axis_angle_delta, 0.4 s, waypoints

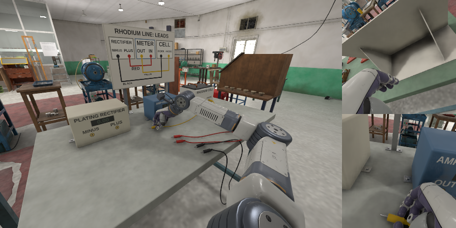R 512 -526 -3, 23 40 -89, 86 -50 0, 0, tips 18 35 105, 19 57 107, 6 43 70, -10 40 62, -21 39 56. L 378 393 176, 0 0 -100, -100 0 0, 96, tips 15 12 123, 21 -106 124, 4 -106 125, -13 -107 122, -28 -104 102. Head -55 23. Camera 103 -76 335, 52 -76 -39, -82 -57 0

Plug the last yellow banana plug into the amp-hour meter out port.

right position: -0.9 -0.3 4.2; rotation: 0.26 0.10 -0.96 19.9; gripper: 0.0; thumb: 0.0 0.2 -0.1; index: 0.0 -0.3 -0.1; middle: 0.0 0.0 -0.4; ring: 0.0 0.1 -0.4; little: 0.0 0.2 -0.3
left position: 0.0 0.0 0.0
